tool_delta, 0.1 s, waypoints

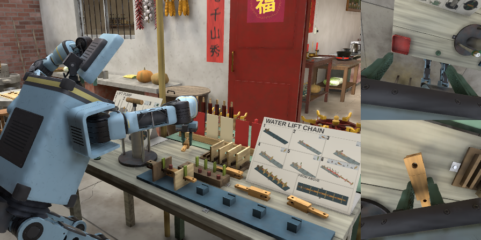R 25 601 1578, 1 100 1, 97 -1 -25, 27. L -506 281 1694, 0 100 0, 76 0 -65, 110. Base. Camera 648, -1 29 96, 100 2 0

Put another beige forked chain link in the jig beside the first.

R453526455500499484473 L500500500 B500500500
